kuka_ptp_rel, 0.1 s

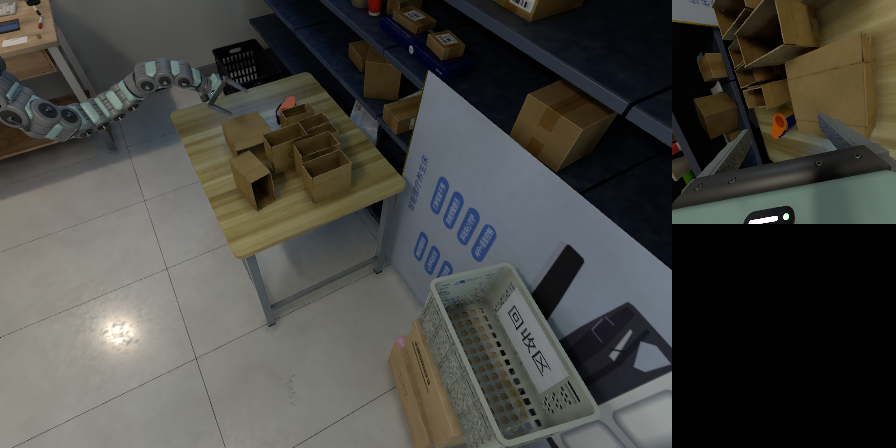R joints 19 12 -27 21 -39 -28 -107, 843 62 1000, 69 6 -72, -72 -6 -70, 110. Torso joints 302. Base. Camera 647 -1408 2024, 25 55 -80, 91 -41 0

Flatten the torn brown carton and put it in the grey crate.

PTP_REL {A1 -0.12, A2 -0.36, A3 0.07, A4 0.22, A5 0.16, A6 -0.02, A7 -0.59}
